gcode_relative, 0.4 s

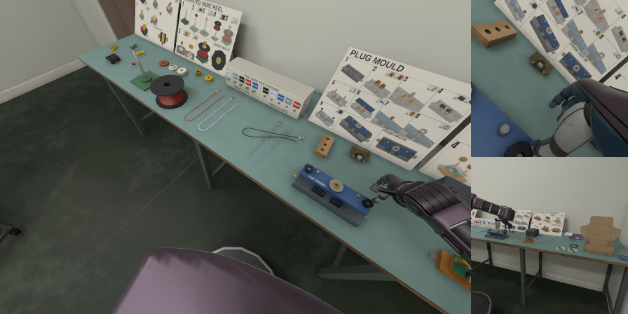R 485 -289 72, 0 0 -100, 98 -18 0, 33, tips 12 11 105, 12 77 105, 5 37 62, -8 34 55, -18 33 49. Base. Camera 117 25 600, 50 22 -84, 40 -92 0

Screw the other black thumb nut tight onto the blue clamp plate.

G91 G1 X-5.0 Y0.7 Z0.3 A0.0 B0.0 C0.0 S46.0
M100 (thumb) 1.3 -3.9 -0.2
